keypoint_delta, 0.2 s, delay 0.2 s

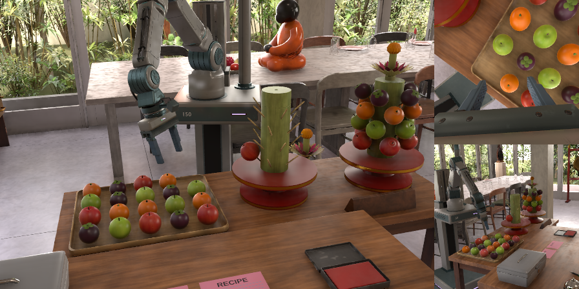R -150 460 1110, 25 97 -4, -58 11 -81, 71. Base. Camera 590, -1 37 93, 100 2 0

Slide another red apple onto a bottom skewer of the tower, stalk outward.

R449524498449517505434497516 B500500500
